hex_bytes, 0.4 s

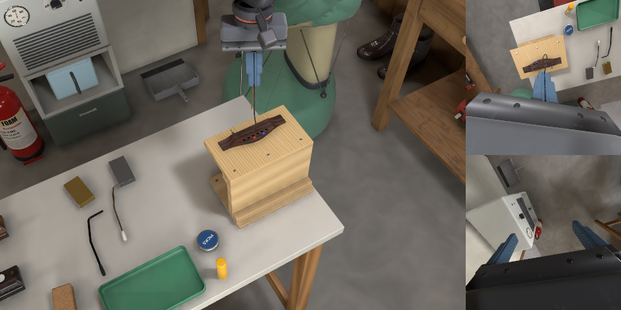R -557 728 1345, 0 100 0, 36 0 -93, 110. L 17 673 654, 0 99 -17, -100 0 -1, 0. Camera 1867, -3 81 58, 100 3 0

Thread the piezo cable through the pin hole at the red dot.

800800800800800800000800800800800800800FFF
